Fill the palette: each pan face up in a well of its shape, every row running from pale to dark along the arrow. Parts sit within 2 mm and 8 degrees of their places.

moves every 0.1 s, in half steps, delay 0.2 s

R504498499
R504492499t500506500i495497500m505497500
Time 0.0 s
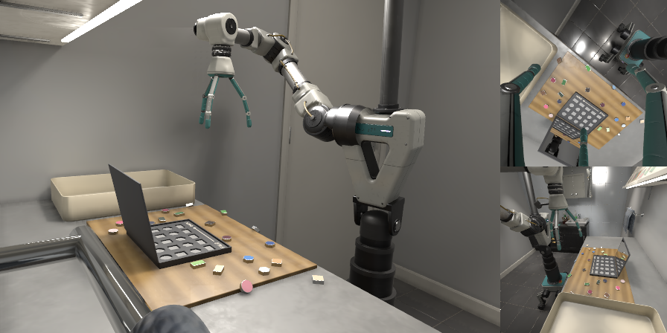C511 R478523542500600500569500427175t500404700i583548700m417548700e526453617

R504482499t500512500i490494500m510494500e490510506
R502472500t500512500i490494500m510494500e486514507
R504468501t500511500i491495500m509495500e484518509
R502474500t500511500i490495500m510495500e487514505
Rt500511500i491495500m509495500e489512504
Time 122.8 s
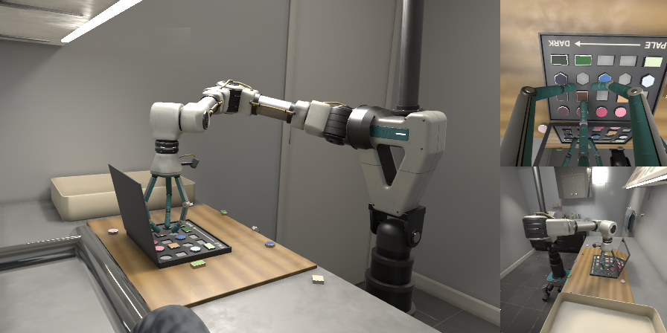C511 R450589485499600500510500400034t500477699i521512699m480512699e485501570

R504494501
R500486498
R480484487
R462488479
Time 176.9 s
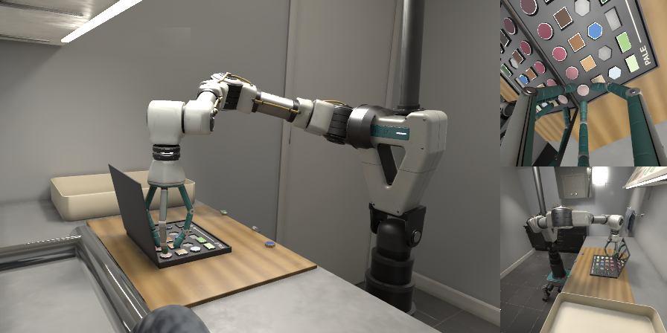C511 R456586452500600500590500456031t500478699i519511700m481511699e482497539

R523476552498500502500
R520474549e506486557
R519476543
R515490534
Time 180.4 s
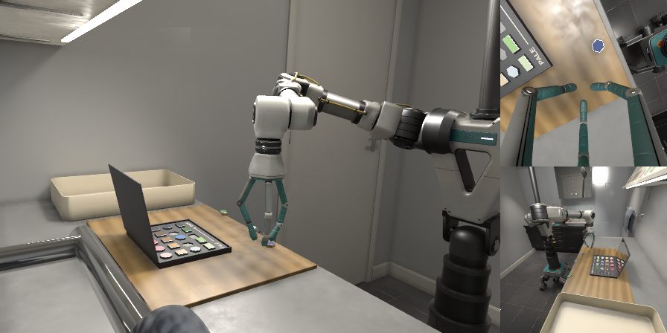C511 R512583455500600499590500456031t500478699i519511700m481511699e534494544

R517502551500490500500
R521512570500486500500
R525516583502482500500
R526514586502484500500e517518582
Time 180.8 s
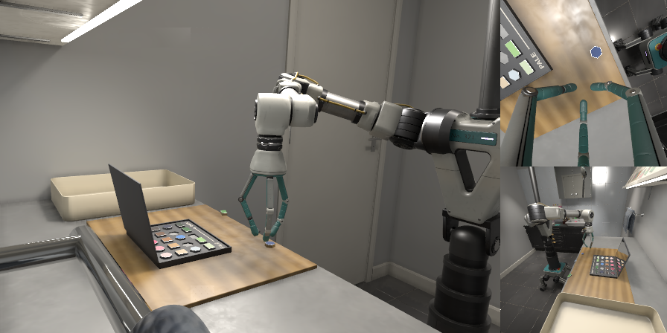C511 R513582461500600499591500460031t500478699i519511700m481511699e535495552

R524514577502486500500e518514574
R520518558
R514522538
R508518520
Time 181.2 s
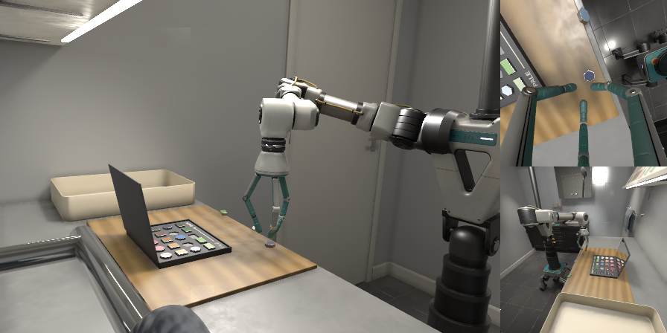C511 R516585474499600500595500468031t500478699i519511700m481511699e538497564

R507510508500498498500
hold
hold
hold
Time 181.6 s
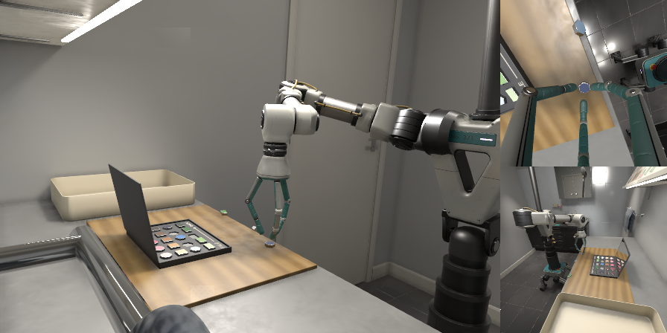C511 R517587478500600500595500469031t500478699i519511700m481511699e538499566

R504518501
R504536499
R504542501
R502532498
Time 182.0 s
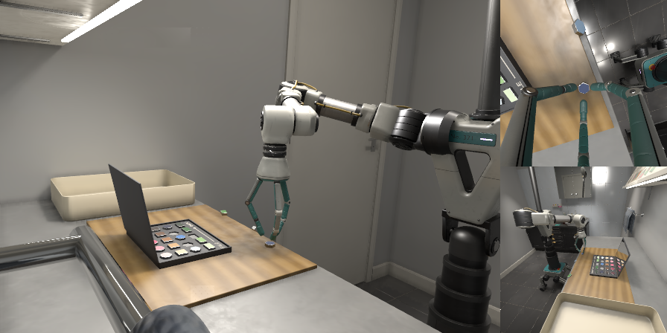C511 R518590478501600500595499469031t500478699i519511700m481511699e538500566

R504518499500500502500
hold
hold
Rt500502500i497499500m502499500
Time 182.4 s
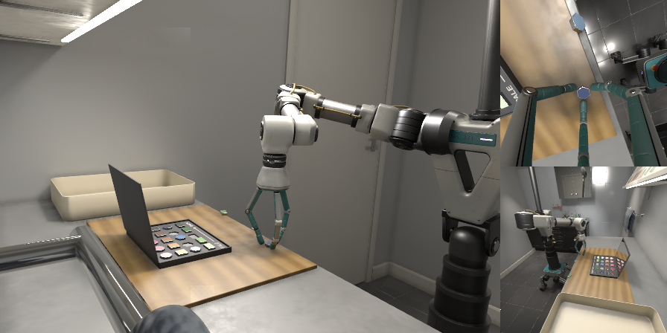C511 R518594478500600500595500469031t500478699i519511700m481511699e537502566

Rt500504500i495497500m504498500
Rt500504500m504498500
Rt500504500i495497500m504498500
Rt500504500i494497499m504498500
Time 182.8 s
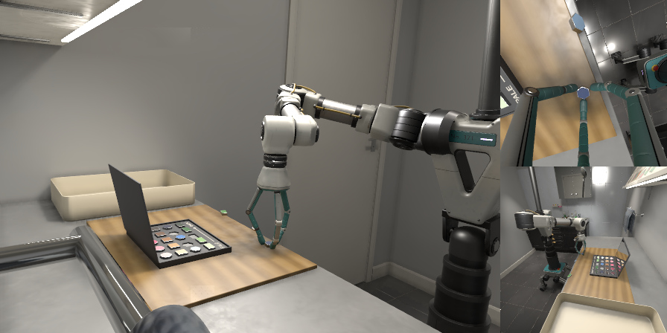C511 R518594478500600500595500469026t500482699i518510700m484509699e537502566

Rt500504500m504498500
Rt500499500m499500500
Rt500503499i494496498m505497498
Rt500507497i490494496m509494496
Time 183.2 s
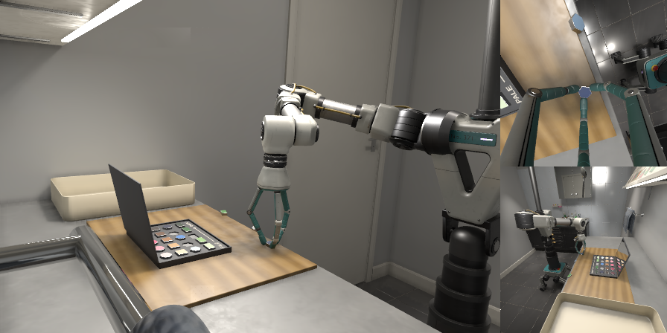C511 R518594478500600500595500469022t500484700i517510700m486509700e537502566

hold
Ri491495497
hold
Rt500506499
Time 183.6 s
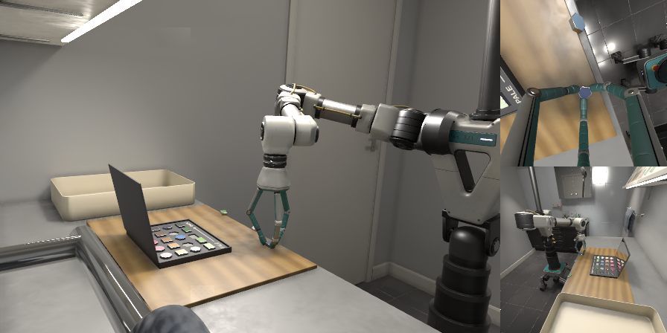C511 R518594478500600500595500469020t500485698i516509699m487508699e537502566

hold
hold
R489488502500504500500
R474478505500508500500
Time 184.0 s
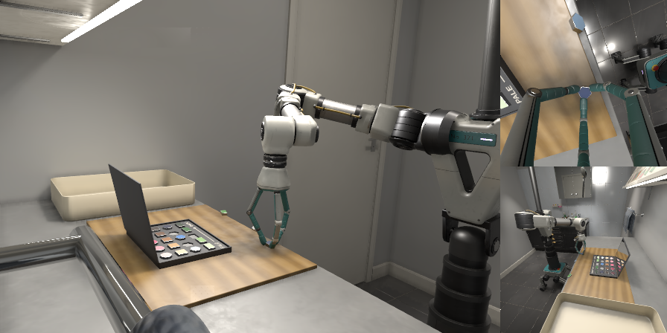C511 R518594478500600500595500469020t500485699i516509699m487508699e537502566

R445474508500514500500
R419478513500518500500e498494491
R394480515500524500500e494496482
R379480520502528502500e493496476
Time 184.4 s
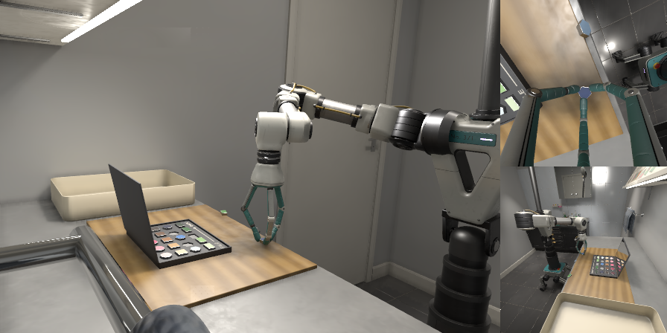C511 R510591479500600500593500463020t500485699i516509699m487508699e537501565

R370478520502532502500e489500467
R366478521502534502500e487500458
R364482523500536502500e485502448
R366488523500536502500
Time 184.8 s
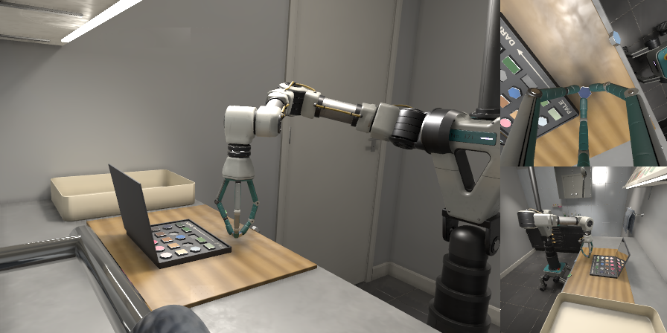C511 R490589482500600500586500448020t500485699i516509699m487508699e536500560

R366492521500534502500
R372494521500530502500
R385492520502526502500
R402494517502522502500
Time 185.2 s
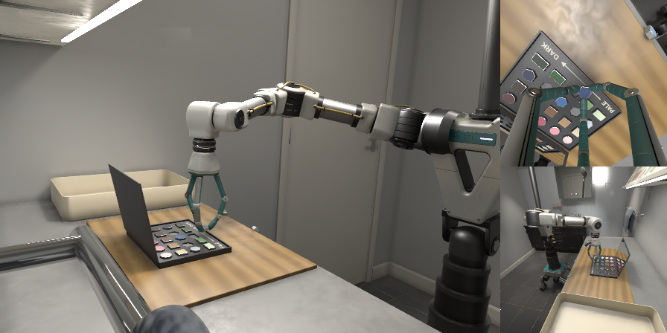C511 R467587485501600500574499433020t500485699i516509699m487508699e533502549

R428500513
R451510510502510502500
R474512505
hold
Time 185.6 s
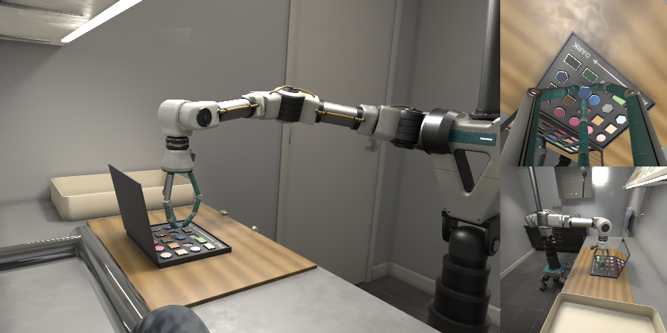C511 R453588487501600500567500426020t500485699i516509699m487508699e531506537

R500500500500500502500
hold
R504496501500500502500
hold
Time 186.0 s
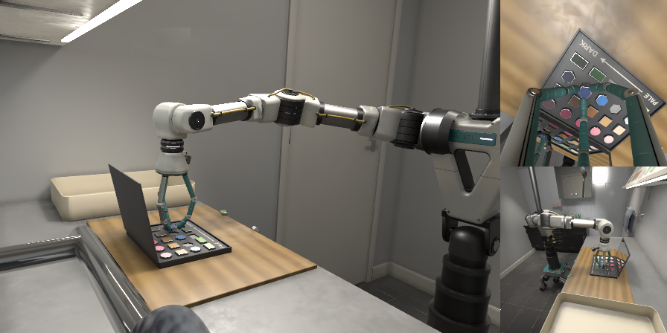C511 R451589488500600500566500425020t500485699i516509699m487508699e531507535

hold
hold
R506498499
R508502500
R510506500500498500500
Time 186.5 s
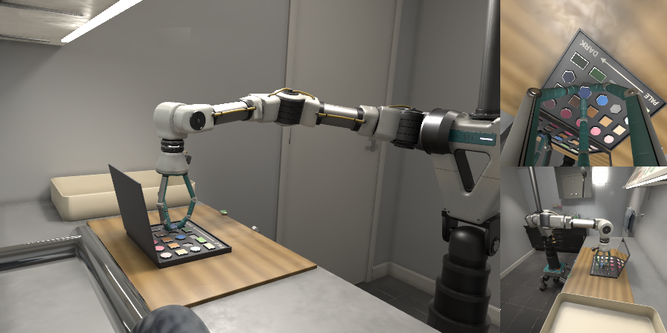C511 R451589488500600500566500425020t500485699i516509699m487508699e531507536

R508510500
R506512499
R504510499t500505498i494496498m506496498
Rt500502499i498499499m502499499
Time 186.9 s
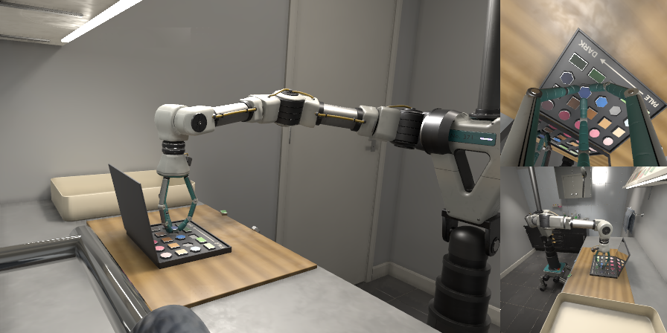C511 R452591488500600500567500426020t500485699i516509699m487508699e531507537

Rt500499500i501500500m499500500
Rt500499500i501501500m499501500
Rt500498500i502501500m498501500
Rt500498500m498501500
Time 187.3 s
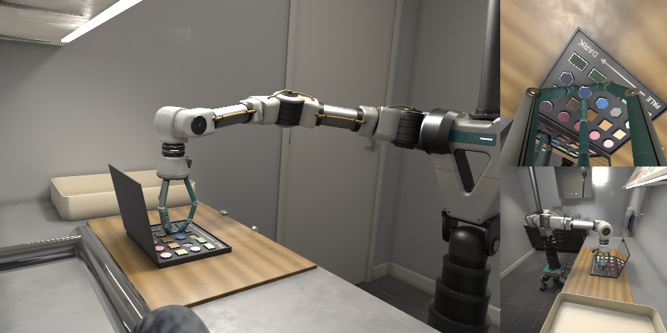C511 R452592488500600500567500426023t500483699i517510699m485509699e531508537

Rt500497500i503502500m498501500
Ri503502500m498501500
Ri503502500
hold
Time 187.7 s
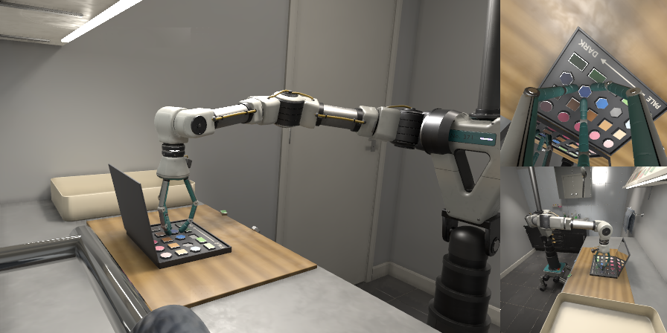C511 R452592488500600500567500426028t500480699i520511699m483510699e531508537

R504494501
R504488501i501501501e501496488
R504482499t500499500i500500501m499501500
R504482499t500498500i498499500
Ri497498500
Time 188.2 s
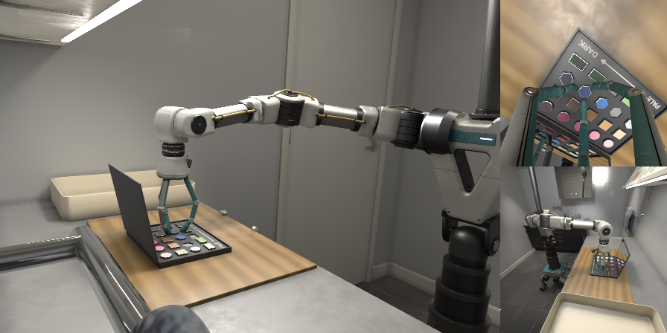C511 R452591488500600500567500426031t500480699i522513700m482510699e531507537

Ri498499500
Rm499500500
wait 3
R510488508500504500500t500501501i499499500m501500501
R518480520500506500500t500503499i494497498m504497499
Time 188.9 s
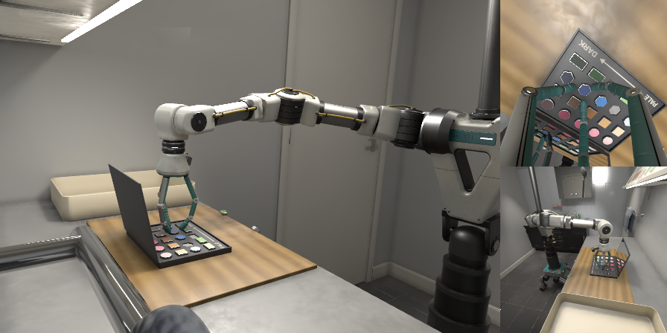C511 R452590488500600500567500426031t500478699i519511700m481511699e531506536

R529480545500512500500t500501500i499500500m501499500
R543486567500516500500
R554492588500522500500
R563494602500526500500i501500500e531490630
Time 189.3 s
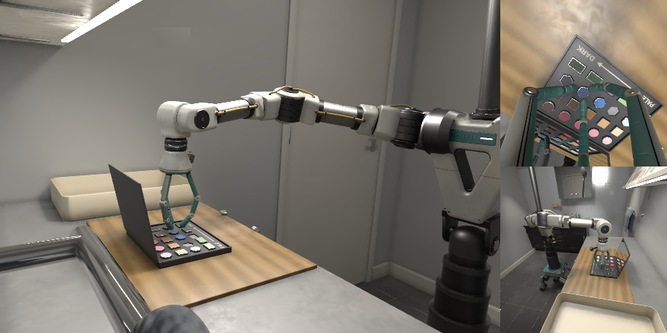C511 R454588492500600500564500423026t500480699i516510699m483509699e532504546

R569490612498528500500e538492633
R572490616498530500500
R574492617498530498500
R572496616500532498500
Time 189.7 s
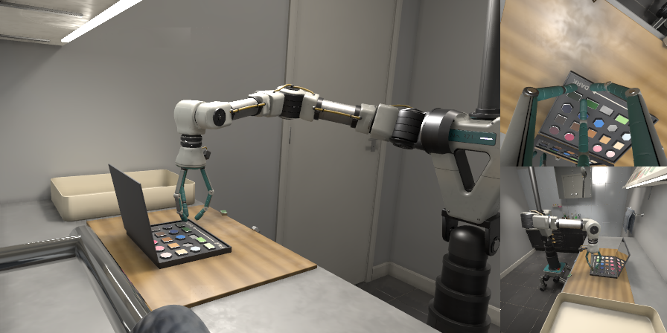C511 R463587508499600500552501415028t500479699i518510699m482510699e538502569

R571494612500530498500
R568492607500528498500
R561490595500522498500
R552492581500518498500
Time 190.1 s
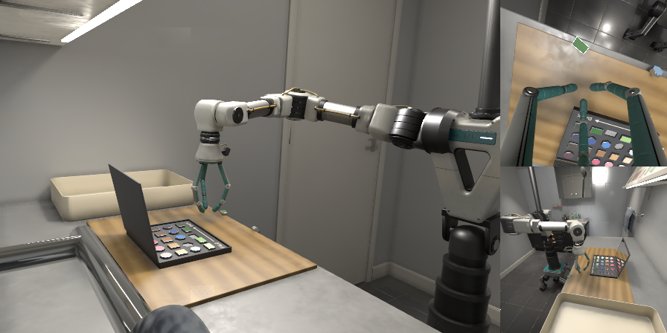C511 R474586528499600500537500407028t500479699i518510699m482510699e548507589

R539500562500512498500
R529510543
R517512524
R510506510502502500500
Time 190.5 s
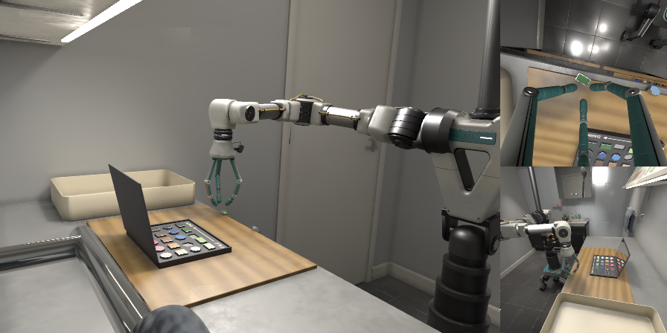C511 R482586541500600499528499404028t500479699i518510699m482510699e556512599

hold
R504498499
hold
hold
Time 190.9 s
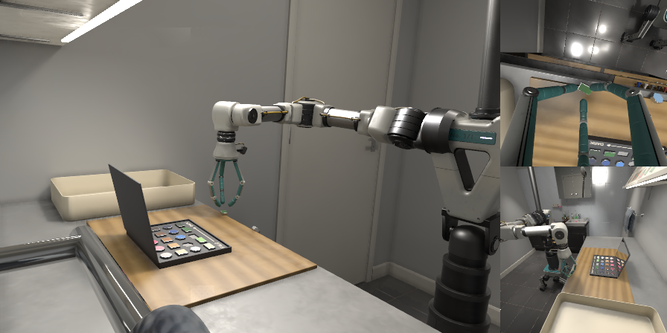C511 R483587543500600500526500404028t500479699i518510699m482510699e557512600

R502518498
R502536498500498500500
R502542498
R500532498
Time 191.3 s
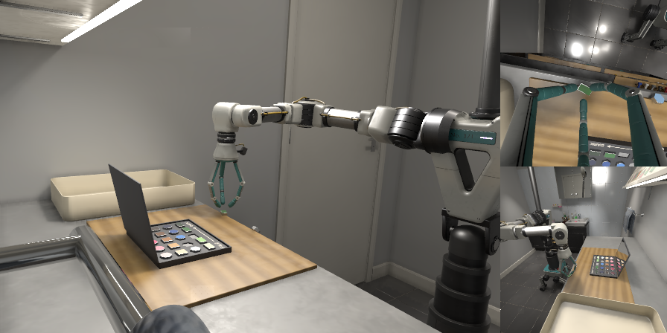C511 R483590543500600500527500404028t500479699i518510699m482510699e556513600

hold
R502506500
hold
Rt500502500i498499500m502499500
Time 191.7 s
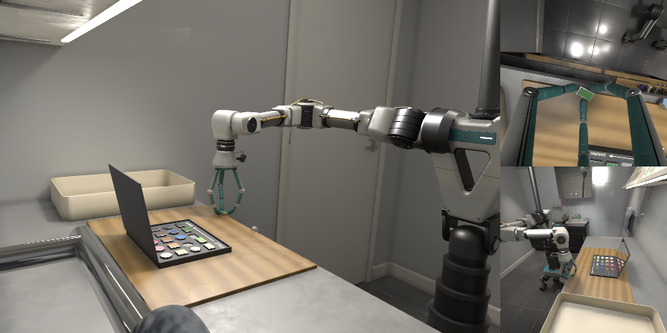C511 R483594542500600500527500404028t500479699i518510699m483510699e556513600

Rt500504500i496498500m503498500
Rt500504500
Rt500503500i497498500m503498500
Rt500502499i497498499m504498499
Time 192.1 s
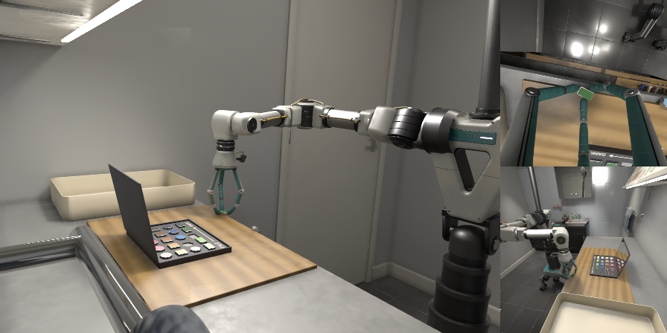C511 R483594542500600500527500404023t500483699i515509699m483510699e556514600

Rt500506498i492495497m509495497
Rt500506498i492495497m510494497
Rm508495498
R504498499
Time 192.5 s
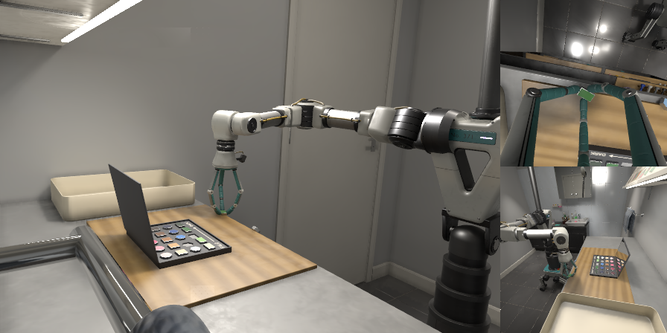C511 R483595543500600500527500404017t500486698i513507699m485508698e556514600

Ri492497498m507496498
hold
Rm508497498
hold
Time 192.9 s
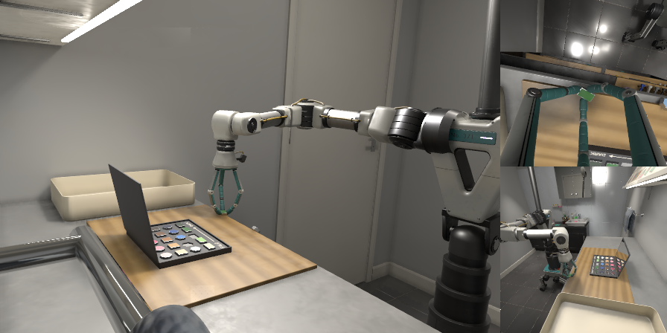C511 R483595543500600500527500404017t500486698i512507699m485508699e556514600

R501492494
R498480481500496500500
R489474457500492500500
R480474426500486500500
R472476397500482500500
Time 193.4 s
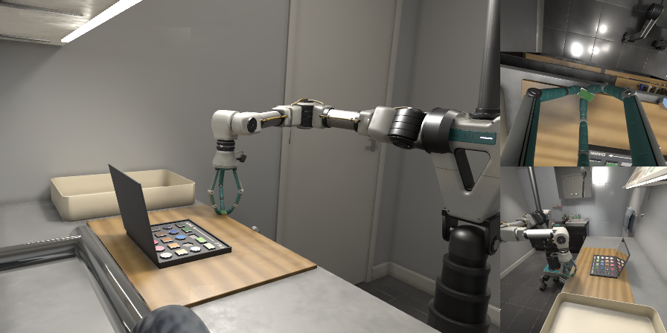C511 R483593541500600500528500404017t500486698i512507699m485508699e555513598

R466478376500478500500
R462476365500474500500
R461478360500472500500
R460482358498472502500
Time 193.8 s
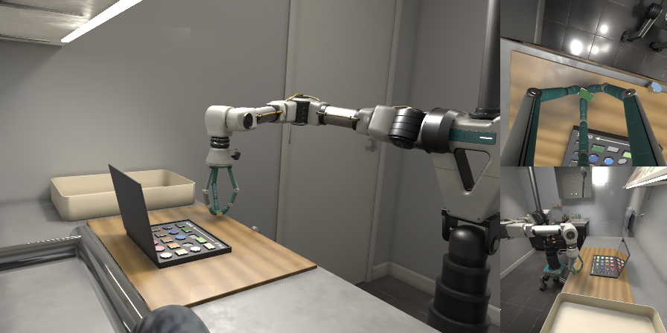C511 R478590525500600500538500407017t500486698i512507699m485508699e545508584

R459486360498474502500e448458366
R462488369498476502500
R467486382500480502500
R474494404500484502500
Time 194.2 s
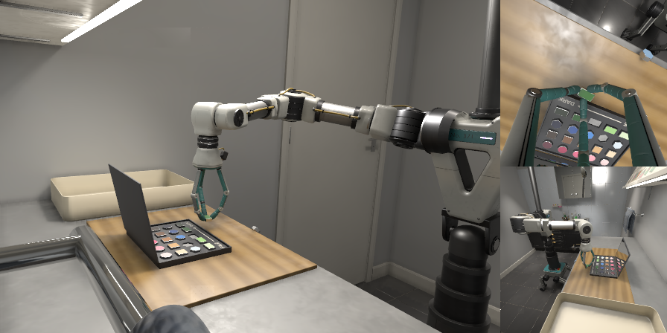C511 R471588502501600500551499414017t500486698i512507699m486508699e536502563

R483508431500490502500
R489514457
hold
hold
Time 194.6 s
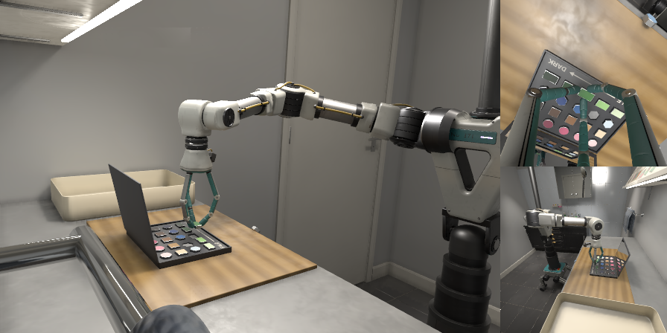C511 R467588487501600500559500419017t500486698i512507699m486508699e533502550

Ri492496497m508498498
hold
hold
R504506501
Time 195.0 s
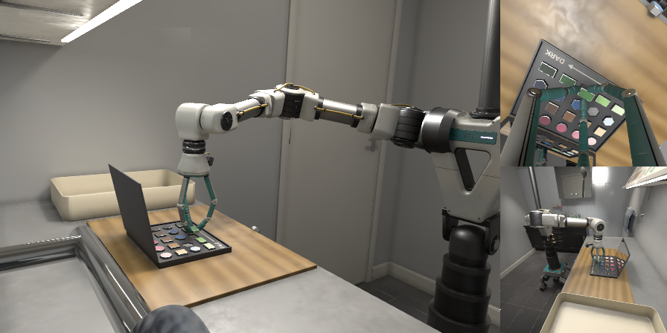C511 R466589485500600500559500419017t500486698i513507699m486509699e533502549

R504512501500502500500
R504516501
R502512498t500503500i494497498m506498499
R502506498t500501500i498499500m502499500
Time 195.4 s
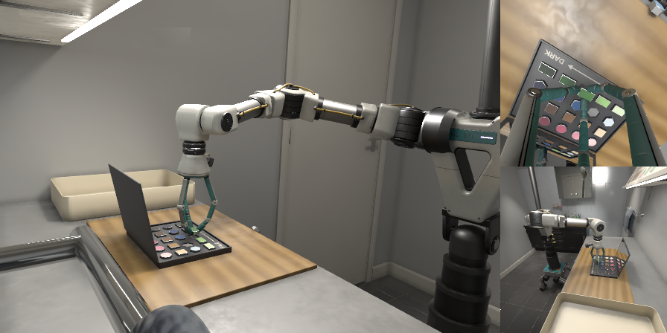C511 R466590486500600500559500419017t500486698i513507699m486509699e533503549

Rt500499500i501500500m499500500
Ri501501500m499501500
Rt500498500i502501500m498501500
Rt500497500i502502500m498502500
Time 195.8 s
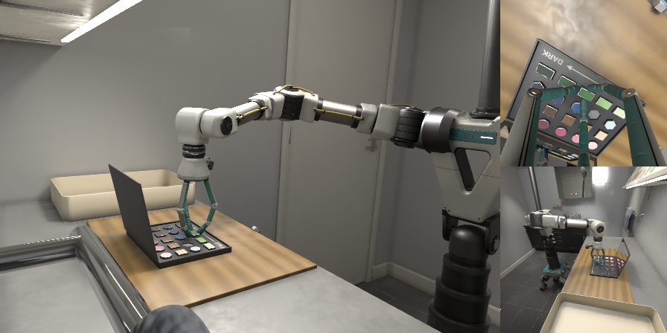C511 R466592486500600500558499419019t500485699i514507699m485509699e533504549

Ri502502500m497502500
Ri502502500
Rt500499500
R504496501i502501500m498501500
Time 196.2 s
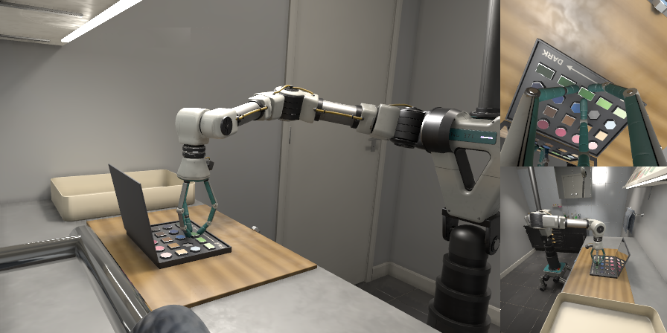C511 R466592485500600500558499419023t500483698i515508699m483510699e533504549

R504494501
R504488501t500499500
R502482500t500498500i499500500m501500500
Rt500499500m502499500
R502488498t500499500i501501500m501499500
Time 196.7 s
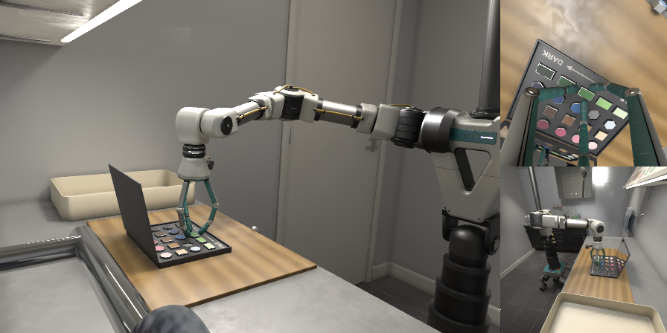C511 R466591486500600500558500419027t500482698i517509699m481511699e533503549

Rt500498501
hold
hold
Ri500500501
Re496520499
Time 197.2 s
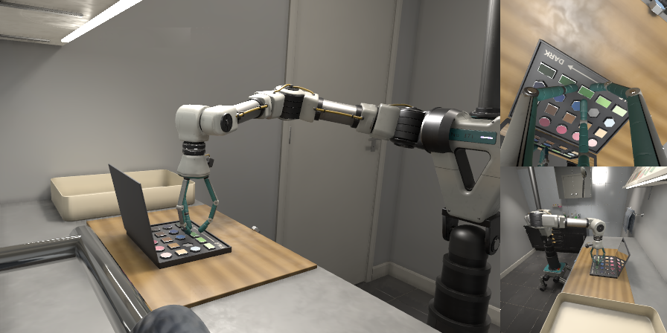C511 R466590486500600500558499419028t500480699i518510699m482510699e533503549

Re495540505
Rm499500501e494556509
Re494562507
Re495566505
Re496568501
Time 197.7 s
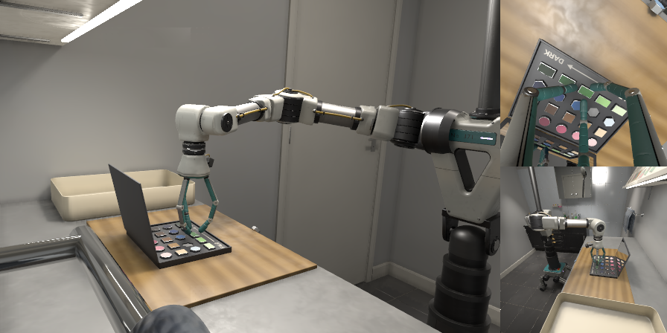C511 R466590485500600500558499419029t500480699i518510700m482510699e532510551

R504498501e497568497
Re497566493
Re500568490
Re501568486
